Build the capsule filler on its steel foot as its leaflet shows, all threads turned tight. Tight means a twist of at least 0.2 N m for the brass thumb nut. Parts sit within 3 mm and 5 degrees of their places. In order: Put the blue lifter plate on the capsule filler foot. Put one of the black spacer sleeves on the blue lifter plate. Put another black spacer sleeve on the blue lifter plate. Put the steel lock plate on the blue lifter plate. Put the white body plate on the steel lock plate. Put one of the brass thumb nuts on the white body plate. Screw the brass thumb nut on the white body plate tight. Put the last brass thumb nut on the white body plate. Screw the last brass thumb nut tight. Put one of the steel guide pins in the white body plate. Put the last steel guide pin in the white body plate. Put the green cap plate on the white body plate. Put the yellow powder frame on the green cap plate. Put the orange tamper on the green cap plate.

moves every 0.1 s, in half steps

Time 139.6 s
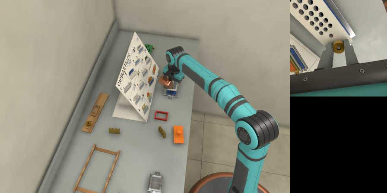C551 R539784497500600500576500435023

R502498499498630501500
R501498499500634500500
R501498498500634500500
R501498498500634500500
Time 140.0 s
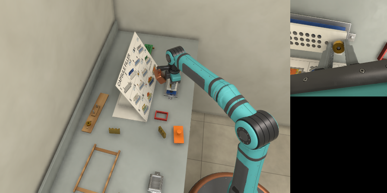C551 R540784496500600500510500401023

R500498498500636500500
R500498500500636500500
R500498500500636500500
R500498500502634499500
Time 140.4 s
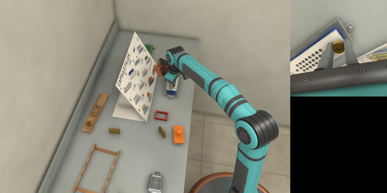C551 R540784496500600499438500422023

R500498500503634501500
R501498501503634500500
R502498501503632500500
R502498501502616501500
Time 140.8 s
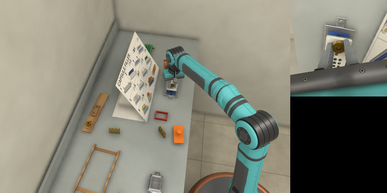C551 R539784496500600499403500477023

R502498500502596500500
R502498500502582500500
R502498502502576500500
R502498502502574500500
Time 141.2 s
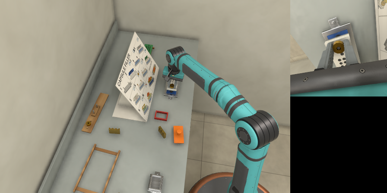C551 R539784496500600500406500534023

R502498501502568499500
R503498501502548499500
R503498501502526499500
hold
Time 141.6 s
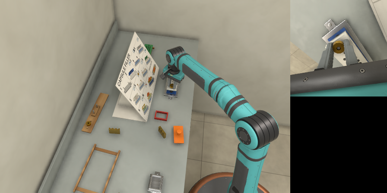C551 R539784496500600500418500557023

hold
hold
R503498500500544500500
R503498500500578500500
